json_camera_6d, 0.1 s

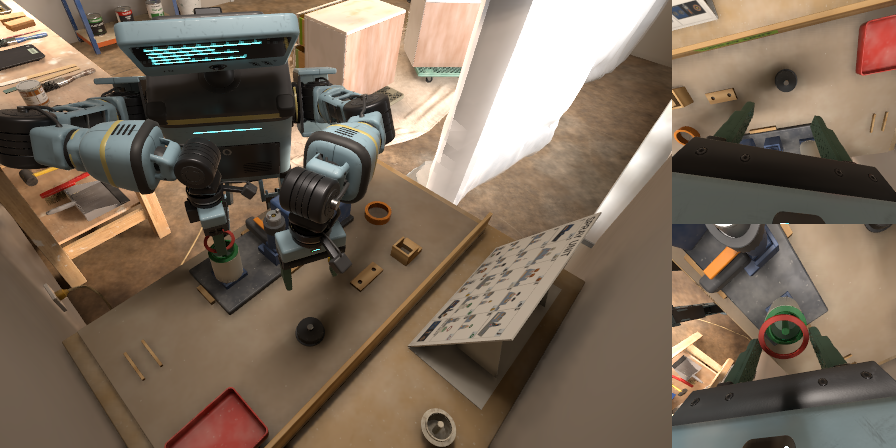R -262 30 850, -5 67 74, 39 69 -61, 67. L -47 97 721, -4 67 74, -93 25 -28, 79. Base. Camera 835, 5 -67 -74
{"right": {"position": [-0.262, 0.030, 0.850], "rotation": [0.921, -0.253, 0.297, 0.387, 0.693, -0.608], "gripper": 0.067}, "left": {"position": [-0.047, 0.097, 0.721], "rotation": [0.378, 0.694, -0.614, -0.925, 0.254, -0.282], "gripper": 0.079}, "base": [0.000, 0.000, 0.000]}

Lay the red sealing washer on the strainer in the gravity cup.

{"right": {"position": [-0.260, 0.030, 0.851], "rotation": [0.921, -0.252, 0.297, 0.386, 0.693, -0.609], "gripper": 0.066}, "left": {"position": [-0.047, 0.097, 0.721], "rotation": [0.378, 0.693, -0.614, -0.925, 0.254, -0.282], "gripper": 0.079}, "base": [0.000, 0.000, 0.000]}
